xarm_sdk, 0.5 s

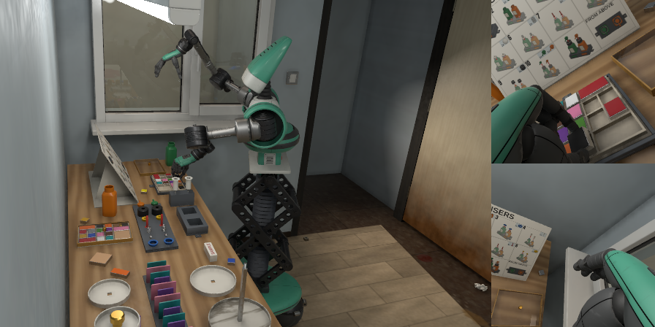R 501 -202 522, 0 0 -100, 100 -1 0, 96, tips 15 -12 123, 21 106 124, 4 106 125, -13 107 122, -28 104 102. L 425 -65 44, 23 -3 -97, -91 -37 -20, 14, tips 15 -26 124, 15 -64 126, 7 -45 63, -10 -43 56, -22 -41 51. Base. Camera 170 1983 933, -4 -93 -36, -100 1 9
right.set_servo_cartesian([500.6, -202.0, 522.1, -179.9, 0.0, 89.5])
right.set_gripper_position(850)
right.move_thumb(15.0, -12.1, 123.1)
right.move_index(21.1, 105.7, 124.2)
right.move_middle(4.0, 106.3, 125.3)
right.move_ring(-12.5, 106.7, 121.6)
right.move_little(-28.1, 104.4, 102.2)
left.set_servo_cartesian([424.8, -65.4, 44.0, -168.3, -6.4, -69.3])
left.set_gripper_position(120)
left.move_thumb(15.5, -25.9, 124.1)
left.move_index(15.0, -63.8, 125.8)
left.move_middle(6.8, -45.0, 62.6)
left.move_ring(-10.0, -43.1, 55.8)
left.move_little(-21.9, -41.4, 51.1)
base.move(0.0, 0.0, 0.0)

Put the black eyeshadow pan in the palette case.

right.set_servo_cartesian([500.6, -201.9, 522.2, -179.9, 0.0, 89.5])
right.move_thumb(14.9, -12.0, 123.1)
left.set_servo_cartesian([421.2, -64.3, 37.2, -168.3, -6.4, -69.5])
left.set_gripper_position(0)
left.move_thumb(16.0, -37.8, 121.2)
left.move_index(16.5, -51.6, 122.4)
left.move_middle(6.7, -45.1, 62.6)
left.move_ring(-10.1, -43.4, 55.7)
left.move_little(-21.5, -41.4, 51.0)
base.move(0.0, 0.1, 0.0)
